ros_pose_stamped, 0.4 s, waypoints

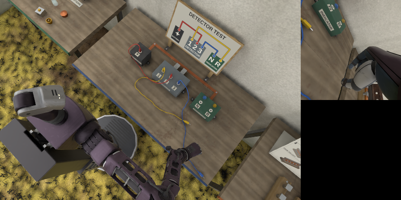R 351 -517 155, 8 -46 -89, 99 -7 13, 15, tips 12 20 104, 13 59 105, 5 36 62, -9 34 56, -18 33 50. Base. Camera 178 -332 1204, 21 17 -96, 67 -74 1
pose: {position: {x: 0.3510, y: -0.5173, z: 0.1549}, orientation: {x: 0.721, y: 0.651, z: -0.127, w: 0.203}}
gripper: {position: 0.0152}
thumb: {thumb_x: 0.0125, thumb_y: 0.0195, thumb_z: 0.1040}
index: {index_x: 0.0125, index_y: 0.0587, index_z: 0.1051}
middle: {middle_x: 0.0048, middle_y: 0.0359, middle_z: 0.0620}
ring: {ring_x: -0.0086, ring_y: 0.0339, ring_z: 0.0556}
little: {little_x: -0.0182, little_y: 0.0329, little_z: 0.0497}
base: {forward: 0.0000, left: 0.0000, turn_left: 0.000}

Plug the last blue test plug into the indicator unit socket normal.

pose: {position: {x: 0.2931, y: -0.6486, z: 0.0630}, orientation: {x: 0.693, y: 0.635, z: -0.249, w: 0.232}}
gripper: {position: 0.0151}
thumb: {thumb_x: 0.0124, thumb_y: 0.0196, thumb_z: 0.1040}
index: {index_x: 0.0128, index_y: 0.0582, index_z: 0.1049}
middle: {middle_x: 0.0047, middle_y: 0.0361, middle_z: 0.0622}
ring: {ring_x: -0.0087, ring_y: 0.0340, ring_z: 0.0552}
little: {little_x: -0.0179, little_y: 0.0329, little_z: 0.0497}
